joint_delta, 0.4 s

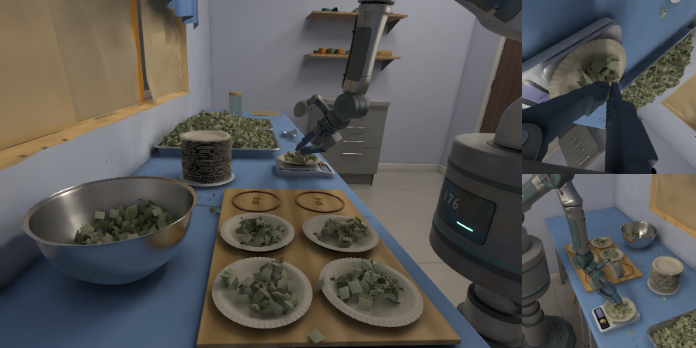R joints 47 49 125 9 -42 73, 419 -457 89, 43 -61 -67, 59 -38 72, 2. Torso joints 221. Base. Camera 617 531 342, -6 -94 -33, -100 5 3

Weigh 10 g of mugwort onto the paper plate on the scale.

R523522492412482661504 B500500500
